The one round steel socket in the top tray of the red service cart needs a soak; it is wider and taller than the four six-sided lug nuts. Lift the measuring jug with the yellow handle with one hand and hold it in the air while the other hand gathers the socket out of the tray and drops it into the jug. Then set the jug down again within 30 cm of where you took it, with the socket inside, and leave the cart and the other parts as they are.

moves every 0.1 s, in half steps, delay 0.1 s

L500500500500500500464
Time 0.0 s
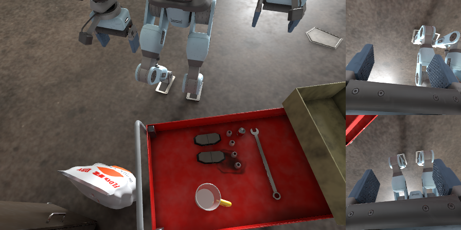C563 R455607365500600500404500529094e372575419 L573602376500600500404500529094e656576428

L498508488502504499500
L494522468504512499500
L493536447503522497500
L490546431505528496500
L488552423507530495500
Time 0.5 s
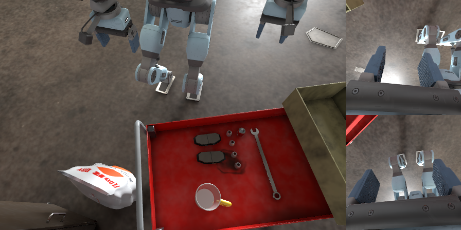C563 R455607365500600500404500529094e372575419 L571610365502600503410501543058e652572420

L487554421505530496500
L489554421505530496500e458472441
L489554421504532494500
L486552420504532494500
L487554421505532496500
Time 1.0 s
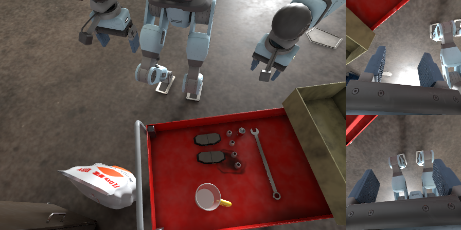C563 R455607365500600500404500529094e372575419 L568625343509599508427501568058e640565403

L490552424505530496500
L490546431505526496500e448496447
L491536443503522497500e453496456
L493526460501516497500
L498514477499510498500
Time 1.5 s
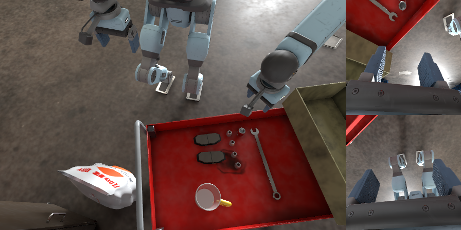C563 R455607365500600500404500529094e372574419 L565636326514598510444500583058e627565390

L499506492
L499500498
hold
hold
R500504500 L500502500
R500512500e500512500 L500512500e500512500
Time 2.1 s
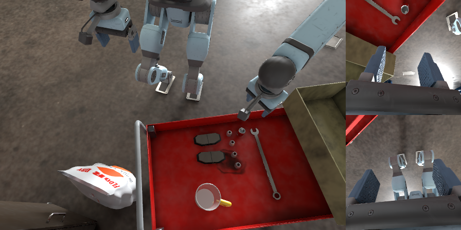C563 R455607365500600500404500529094e372575419 L565637325515598509446500584058e626565389

R500524500e500526500 L500524500e500524500
R500536500e500536500 L500536500e500534500
R500544500e500540500 L500546500e499540498
R500544500e500540500 L500546500e499538498
R500536500e500534500 L502536499e500534500
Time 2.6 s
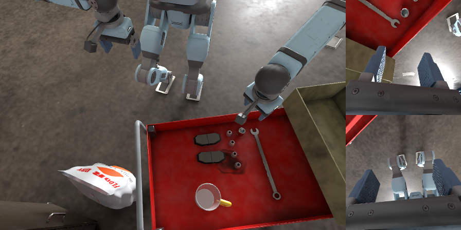C563 R455616365500600500404500529094e372584419 L565646325515598509446500584058e626575389

R500534500e500534500 L500534500e500534500
R500534500e500534500 L500534500e500536500
R500534500e500534500 L500534500e500534500
R500534500e500534500 L500534500e500534500
R500534500e500534500 L500534500e500534500
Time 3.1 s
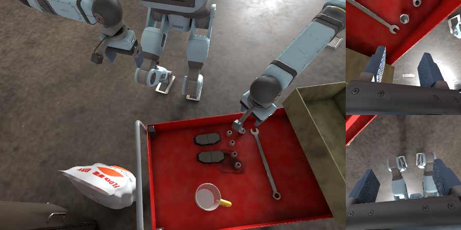C563 R455626365500600500404500529094e372594419 L565656325515598509446500584058e626584389

R500534500e500534500 L500534500e500534500
R500534500e500534500 L500534500e500534500
R500532500e500534500 L500532500e500534500
R500532500e500532500 L500532500e500534500
R500534500e500534500 L500534500e500534500
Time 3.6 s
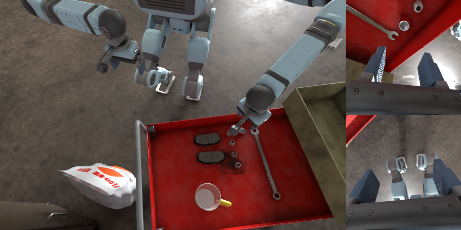C563 R455635365500600500404500529094e372603419 L565666325515598509446500584058e626594389

R500532500e500534500 L500532500e500534500
R500534500e500534500 L500534500e500534500
R500534500e500534500 L500534500e500534500
R500534500e500534500 L500534500e500534500
R500530500e500532500 L500530500e500532500
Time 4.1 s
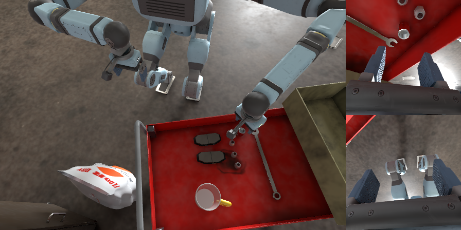C563 R455645365500600500404500529094e372613419 L565675325515598509446500584058e626603389

R500524500e502528499 L500524500e501528502
R500514500e502518499 L500514500e501522502
hold
hold
hold
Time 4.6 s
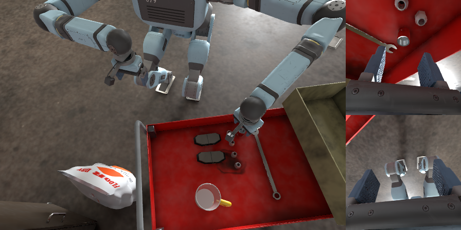C563 R455649365500600500404500529094e372617419 L565679325515598509446500584058e626608389

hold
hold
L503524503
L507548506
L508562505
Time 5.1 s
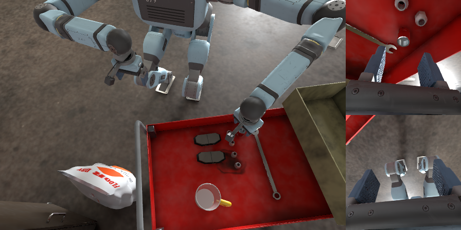C563 R455649365500600500404500529094e372617419 L566683325515598509446500584058e626610389

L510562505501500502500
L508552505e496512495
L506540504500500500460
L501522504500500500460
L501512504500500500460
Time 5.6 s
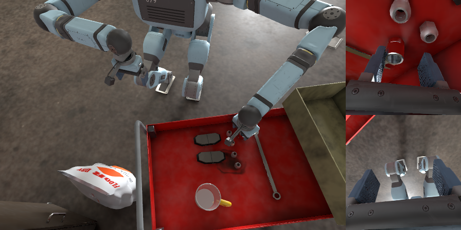C563 R455649365500600500404500529094e372617419 L568697326514598510446500584042e626614388

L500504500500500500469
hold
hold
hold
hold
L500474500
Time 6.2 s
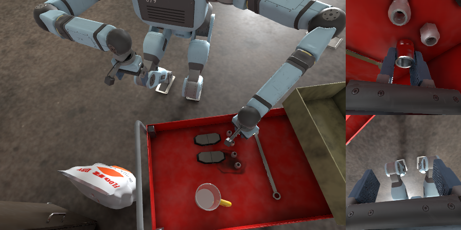C563 R455649365500600500404500529094e372617419 L568697326514599510446500584027e626614388

L496446500
L469436497
L439444491
L413466486e442476460
L400488485e428484453
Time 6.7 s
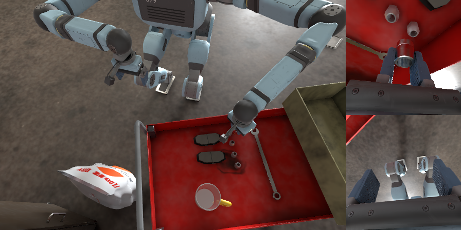C563 R455649365500600500404500529094e372617419 L556684325514598510446500584027e620608384

L395498485e421494451
L395502485e421498456
L395500485e418500459
L396500486e415502462
L398500486e412504465
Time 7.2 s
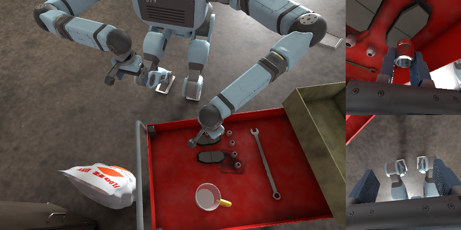C563 R455649365500600500404500529094e372617419 L526684320515598510446500584027e597608372

L396500486e409502471
L395500485
L400506485
L423530489
L448550492
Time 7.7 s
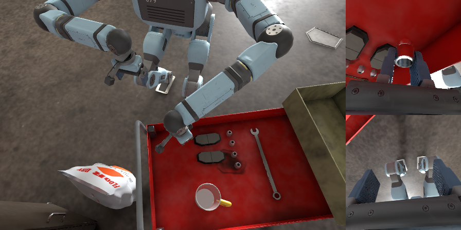C563 R455649365500600500404500529094e372617419 L500687316515598510446499584027e572612365

R502500499 L474550495e467528493
L493540498e486518497
L500528500e495514498
R500500500 L503520501e497506499
L501512502e500504500
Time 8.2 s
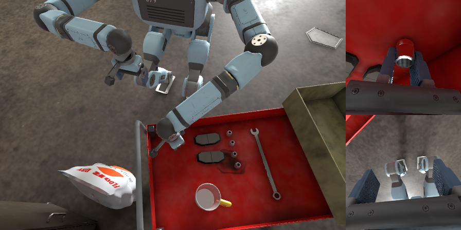C563 R455649365500600500404500529094e372617419 L496697316514598510446500584027e567617364

L500504500
hold
hold
R500500500500500500464 L500504500500500500524
hold
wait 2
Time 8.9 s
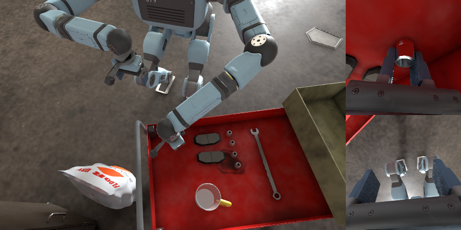C563 R455649365500600500404500529073e372617419 L496697316514598510446500584046e567618364

hold
hold
L499486498
L495462498
L492448497
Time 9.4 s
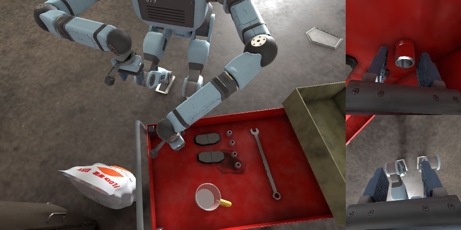C563 R455649365500600500404500529058e372617419 L496695316514598510446500584051e568616364

L494452496
L506462487498500505540e510476503
L524470474495504510540
L542466460492506518540
L555458447489508528528
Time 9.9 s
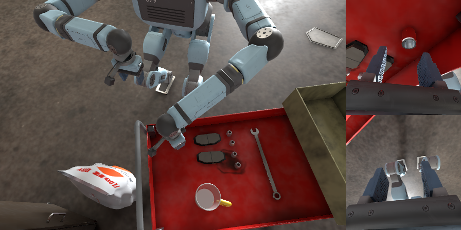C563 R455649365500600500404500529058e372617419 L498684311509599507447499585077e574611366

R511506489498496501500 L562452440486510531500
R527516470494490500500 L564452439484510532500e575502516
R544528453489484500500 L566454438486510531500e567504517
R557534437485480501500 L564452439486510529500e561508519
R565538430483476500500 L564452439484510530500e553514516
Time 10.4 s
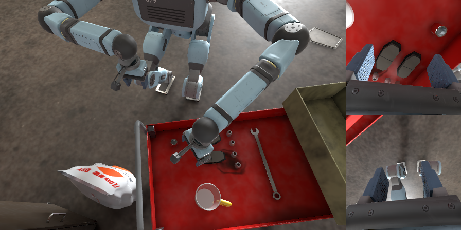C563 R462654357500600494402501521058e382619414 L516670295480598495457496590094e594612370

R568540427483476500500 L564456439486510531500e544518515
R568540427481476501500 L562466440486510531500e534524510
R566540427481474501500 L561476440486510531500e528532511
R565540430481474501500 L565494441487508528500e514536503
R563542431480472499500 L567512440488508524500e502538499
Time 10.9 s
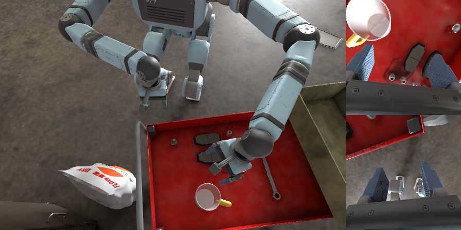C563 R481665337502598479400502497058e403624408 L534660278451586485467497594094e603619373

R557546435480474499500 L565528441491506521500e486542492
R548548441485482499500 L559540447492504518500e474540489
R536550454491488499500 L546542459494504513500
R520540469494492500500 L532532471495502508500
R508526486 L515520483
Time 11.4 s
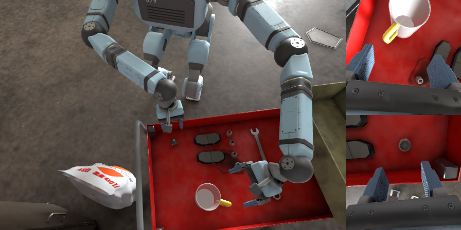C563 R494678322507595468402500478058e419632406 L550669264436575482472499596094e596630370

hold
R499502498 L500502500
hold
hold
L484510491500502500500
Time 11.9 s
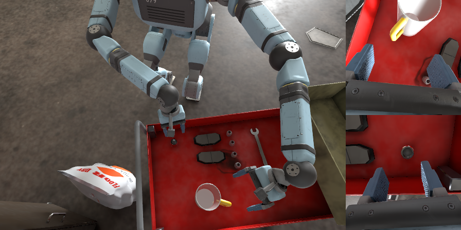C563 R495680321508594467403500478058e419633406 L551671263436574481472500596094e595631370

L471524486
L463536487
L465540488
L463542488
L462540491
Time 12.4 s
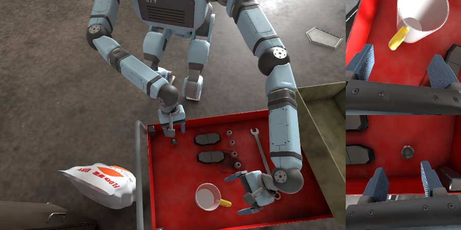C563 R495680321508594467403500478058e419633406 L543679259436574482473500596094e581636366

L469534493
L480524493500500500460
L485514501500500500460
L491508510500500500460
L498502516500500500460
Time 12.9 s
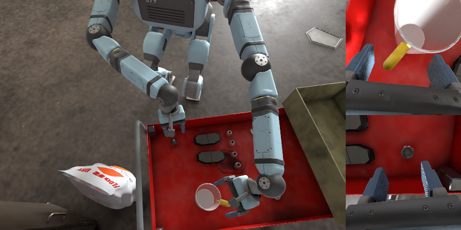C563 R494680321508594467403500478058e419633406 L536686258436574482473500596073e576639366

R500500500 L495500519500500500460
L496500517500500500460
L498500511500500500476
hold
hold
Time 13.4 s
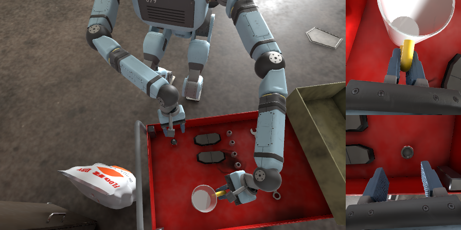C563 R494680321508594467403500478058e419633406 L535687262436575482473500596013e585639368

hold
L500474500e506480500
L494446502500502500500e510466498
L470428511498512501500e500464494
R499502498 L446430521499522503500
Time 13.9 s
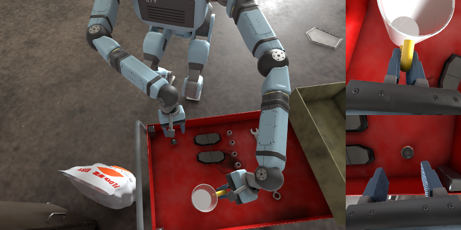C563 R494680321508594467403500478058e419633406 L534679263436575483475500597013e586633367

R493520488498500501500 L436448523501528502500
R489538476 L438468524500532500500
R494552474 L444482522500532500500
R502556478 L450490519500532500500
R504550481e528520506 L453494518500532500500
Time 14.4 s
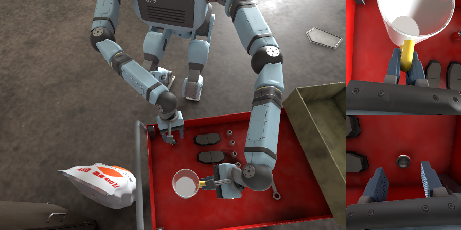C563 R493689316507594467403500478058e425639406 L518668269433574502503500600013e572630365

R503538486499500498460 L457496517500530500500
R502522493500500500460 L466496513500522500500
R501510497500500500460 L478498510500514500500
R499502498498500501460 L491498505
R500500500500500500467 L498498501501502502500
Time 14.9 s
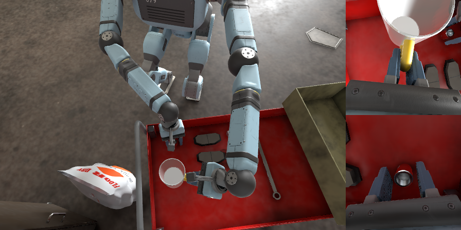C563 R494697313508594466403500478028e429641407 L509668273435575516524500597013e556629364

R500500500500500500500
L498500501
hold
hold
hold
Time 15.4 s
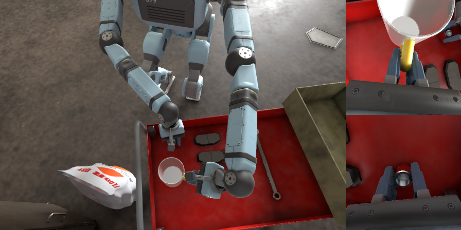C563 R494697313508594466403500478027e429641407 L508668273435574517525500597013e555630364

R500472500
R500442500
R500418500497494499500
R503402501495488498500e473450496
R502396499492484497500e469444497
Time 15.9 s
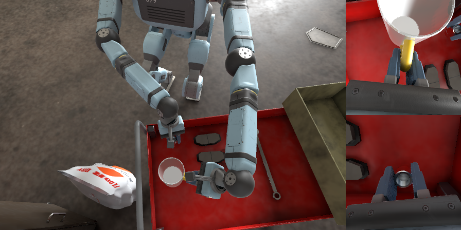C563 R494683313509593465403500474028e425633406 L509668273435574516525500597013e555630364

R501398497490482495500 L501498502
R502406499490482495500 L495498521500506500500
R502416499492484495500 L491500542500514500500e590498500
R503416497490484495500 L490500562501520502500
R498410490488480496500 L484498581501526502500
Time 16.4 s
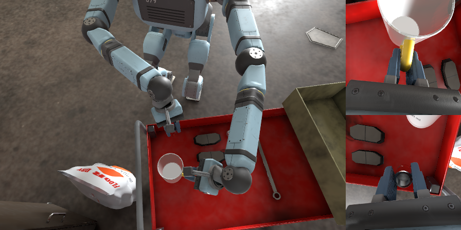C563 R495657313519589459409501459028e418622406 L507668279437575521532500595013e571630364

R491422476490480495500 L482500582500526500500
R483460455492484495500 L488500564500522500500
R478500448492488497500 L492500540503514501500
R484528463e515514501 L496500517503506501500
R494540483e508514499
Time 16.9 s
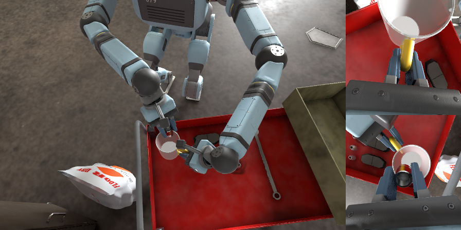C563 R491645303529585456416500446028e421620406 L504668295441574532548500588013e582631366

R499542496
R500532500
R498514501
hold
hold
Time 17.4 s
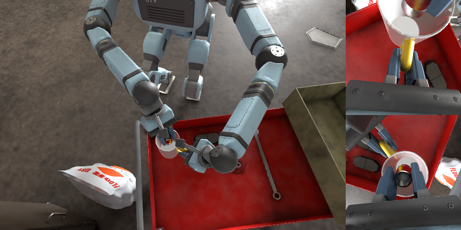C563 R490653302529585455416500446028e421623406 L504668295442574532548500587013e582631366

R500500500
R500500500500500500518
hold
hold
hold
hold
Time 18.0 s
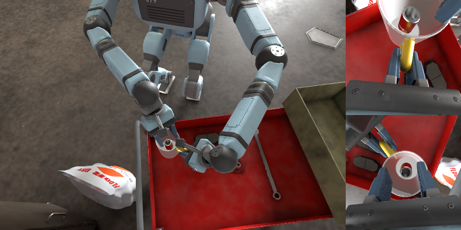C563 R490653302529585455416500446046e421623406 L504668295442575532548500587014e582631366

R500500500
R497488503
R492466512
R477450530 L502504495e496496500
R459450554 L506518483e478500493
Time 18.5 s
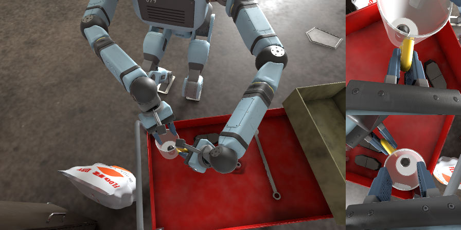C563 R488647305529585455416500446046e415621406 L504669295442575532548500587013e582630366

R443460569 L510526475
R442470572e393486522 L508526477
R453476563e416486522 L506516483
R467482547e443488518 L503504492500502500500
R479492529e466496511
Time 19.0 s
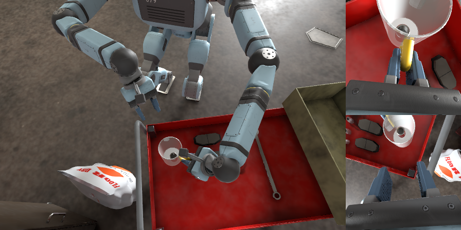C563 R475638322529584455416500446046e390617411 L506674290442575533549500587013e575633365

R490496512
hold
hold
hold
L500524500501498502500
L500546500
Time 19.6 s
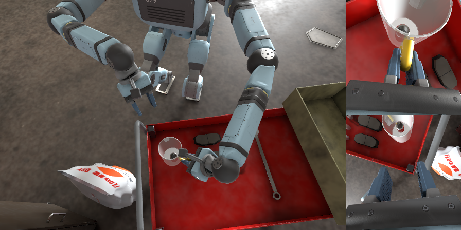C563 R473638324529585455416500446046e388617412 L506674290442575533549500587013e575633365

L501548502
L501536502
L501526502
L500522500500500500538
hold
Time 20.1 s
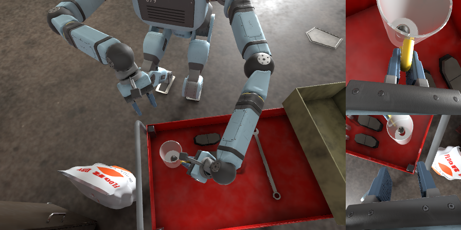C563 R473638324529585455416500446046e388617412 L506686290442575532549500587013e573639365

L500506500
hold
hold
R500500500
L502496499
L516480492
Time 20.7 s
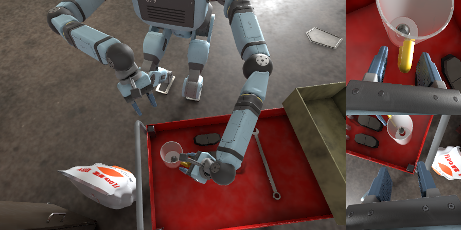C563 R473638324529585455416500446046e388617412 L506687290442574533549500587051e573639365

L530456484
L537432479
L539414479e500452494
L533410481
L527416485
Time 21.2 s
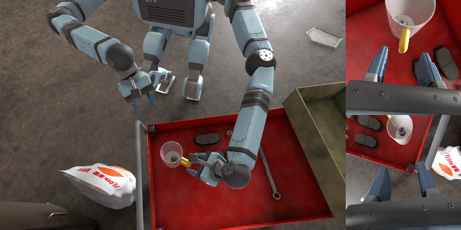C563 R473638324529585455416500446046e388617412 L515670285442574532549500587051e573629365

L518438491
L510458494
L505480496
L501494497
L500500500
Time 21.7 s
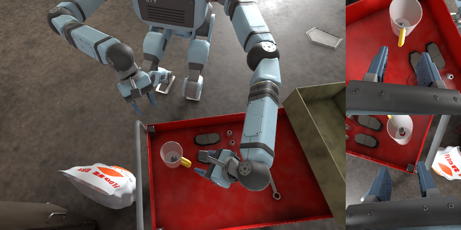C563 R473638324529585455416500446046e388617412 L518657283442574533549500587051e572625364

hold
hold
hold
hold
hold
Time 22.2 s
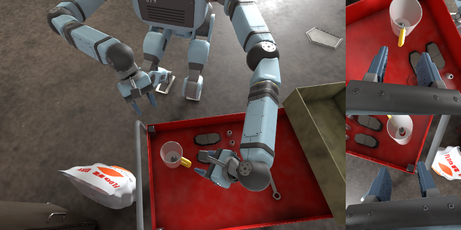C563 R473638324529585455416500446046e388617412 L518657283442574533549500587051e572625364

hold
hold
hold
hold
hold
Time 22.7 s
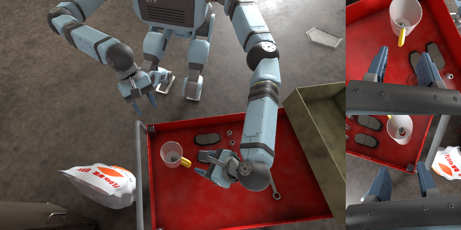C563 R473638324529585455416500446046e388617412 L518657283442574533549500587051e572625364

done
